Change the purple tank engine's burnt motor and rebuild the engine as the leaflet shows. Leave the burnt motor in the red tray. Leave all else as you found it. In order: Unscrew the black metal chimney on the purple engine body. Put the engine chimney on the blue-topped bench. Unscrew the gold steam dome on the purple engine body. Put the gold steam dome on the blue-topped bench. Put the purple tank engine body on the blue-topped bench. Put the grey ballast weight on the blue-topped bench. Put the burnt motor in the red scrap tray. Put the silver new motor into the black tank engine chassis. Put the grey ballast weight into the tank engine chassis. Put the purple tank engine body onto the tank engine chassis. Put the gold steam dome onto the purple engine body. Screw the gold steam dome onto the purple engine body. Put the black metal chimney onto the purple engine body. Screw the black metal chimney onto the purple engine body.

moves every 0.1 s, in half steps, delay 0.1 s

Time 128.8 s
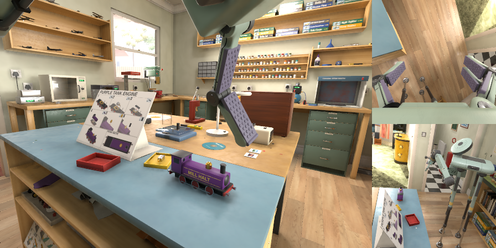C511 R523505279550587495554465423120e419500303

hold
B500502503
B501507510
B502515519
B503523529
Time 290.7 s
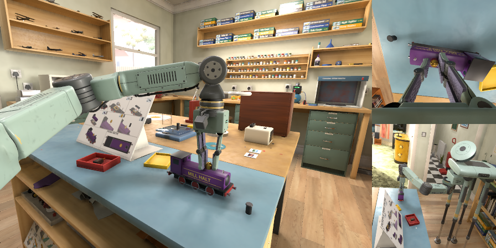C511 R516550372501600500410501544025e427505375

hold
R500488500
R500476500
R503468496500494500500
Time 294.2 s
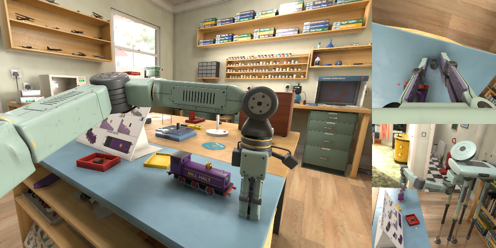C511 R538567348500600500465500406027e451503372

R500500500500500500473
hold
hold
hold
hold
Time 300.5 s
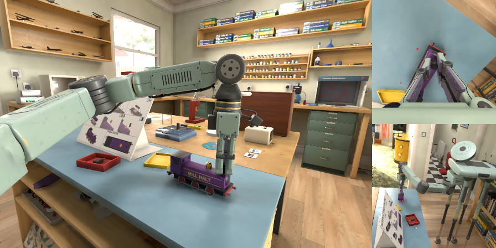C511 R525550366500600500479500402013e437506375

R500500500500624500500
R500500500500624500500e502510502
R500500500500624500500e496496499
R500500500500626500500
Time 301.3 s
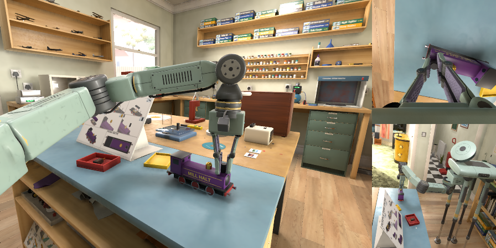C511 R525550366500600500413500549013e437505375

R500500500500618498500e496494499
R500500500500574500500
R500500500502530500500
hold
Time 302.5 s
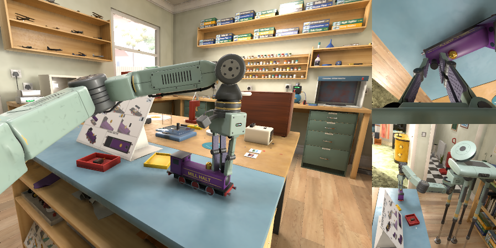C511 R525550366500600500448500586023e436505375

R500500500500380500500
R500500500498378500500
R500500502498374500500
R500500502500374500500
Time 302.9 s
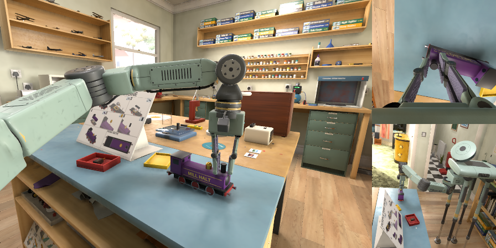C511 R525550366500600500402500519023e436500373

R500500500500376500500e499488496
R500500500500376500500
R500500500500374500500e500506502
R500498502500374500500
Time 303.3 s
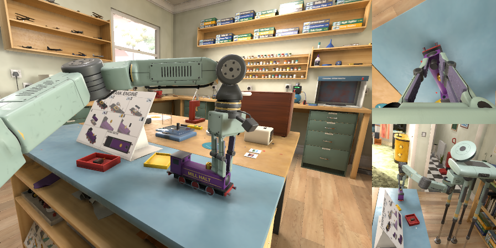C511 R525550366500600500424500435023e435496372

R500500500500376500500e497510504
R500500500500376500500e498504502
R500502498500374500500e499510504
R498500500500376500500e498500500
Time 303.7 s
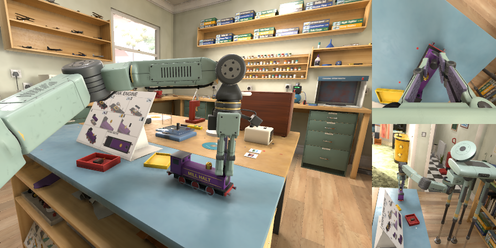C511 R525550366500600500502500400023e435496372

R500500500500376500500e498500500
R500500500500376500500e500500500
R500500500500376500500e496496499
R498500500500372500500e500504502
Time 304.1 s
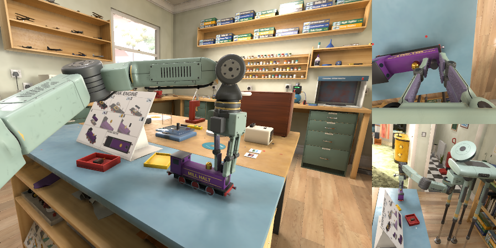C511 R525550366500600500578500438023e435496372

R500500500500372500500
R500500498500376500500e502506502
R500498500500376500500e500502500
R500500500500384500487
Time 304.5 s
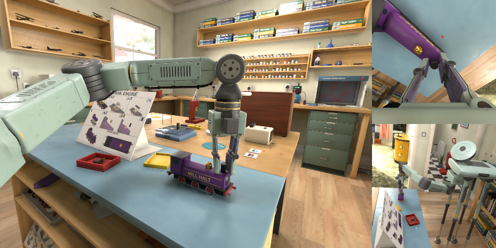C511 R525550365500600500597500523023e435496372

R500500500500424500500
R500500500500470500500
hold
hold
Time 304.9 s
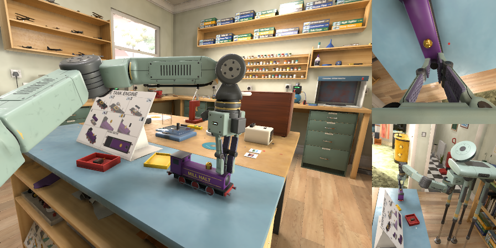C511 R525550366500600500578500563014e435494371

R500500500500500500500
R500500500500508500500
R500500500500550500500
R500500500500594500500
R500500502500618500500
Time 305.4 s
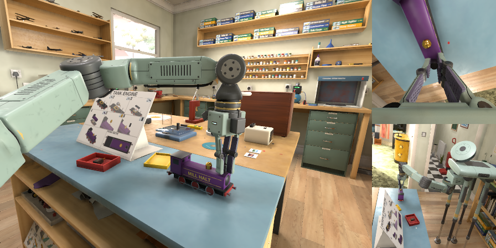C511 R525550365500600500586500552014e435495372

R500500502500622500500
R500500502500626500500e506540513
R500500500500624500500
R500500500500626500500
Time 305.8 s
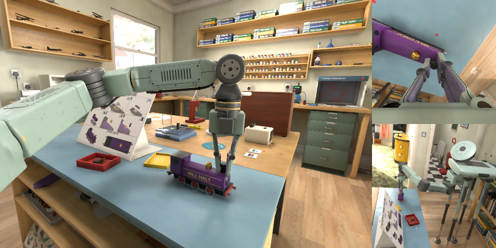C511 R525550366500600500595500469014e436502374

R500500500500626500500e502510502
R500500500500626500500e498498500
R500500500500624500500
R500500500500626500500e500508502
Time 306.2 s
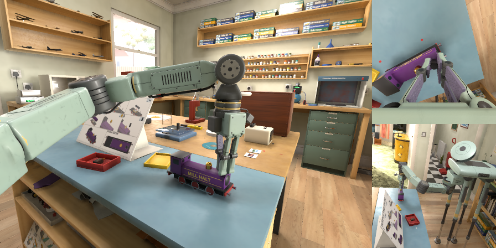C511 R525550366500600500536500407013e436505375

R500500500500626500500e498498500
R500500500500624500500
R500500500500626500500e498498500
R500500500500626500500e498492498
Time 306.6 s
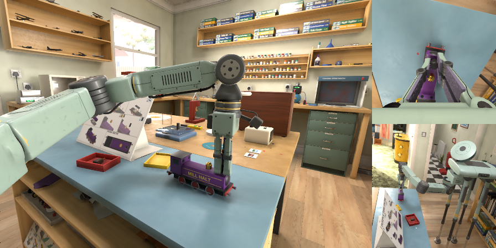C511 R525550366500600500449500414013e437506375

R500500500500626500500
R500500500500626500500e500500500
R500500500500626500500e500494498
R500500500500628500500
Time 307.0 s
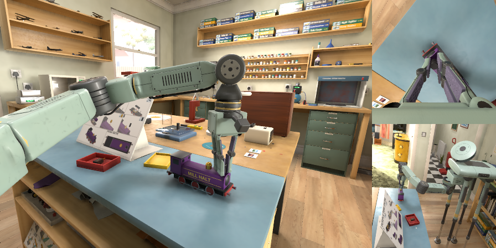C511 R525550366500600500401500484013e437506375

R500500500502626500500e500500500
R500500500500624500500e498496500
R500500500500614500500
R500500500500576500500
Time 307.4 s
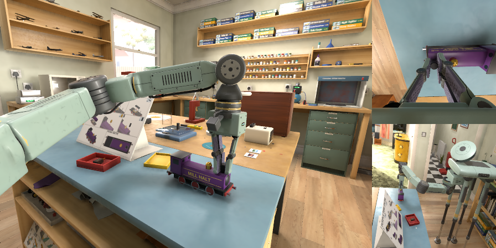C511 R525550366500600500426500568013e437506375

hold
hold
R500500500500500500500
R500500500500500500510
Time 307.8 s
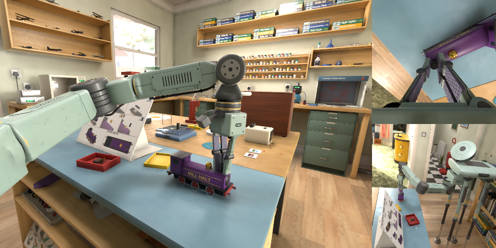C511 R525550366500600500453500588013e437507376

hold
hold
hold
R500500500500492500500
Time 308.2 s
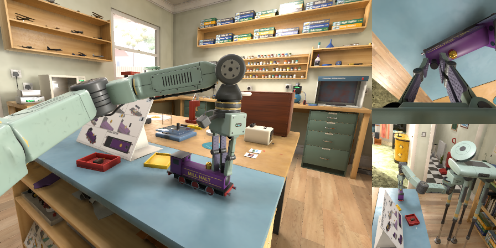C511 R525550366500600500453500588024e437507376

R500500500500450500500
R500500500500406500500
R500500500500382500500
R500500500500378500500
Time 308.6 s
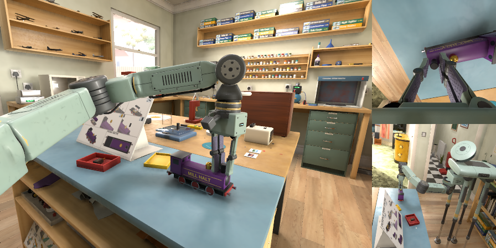C511 R525550366500600500426500567024e437505375

R500500502500374500500
R500500502500374500500e492460486
R500500500500376500500
R500498500500376500500e497488495
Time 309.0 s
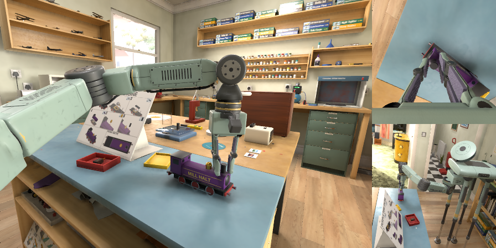C511 R525550366500600500401500485024e435498373

R500498500500374498500
R500502502500374498500e498502502
R498500500500376500500e500504502
R500500500498374500500e500502502
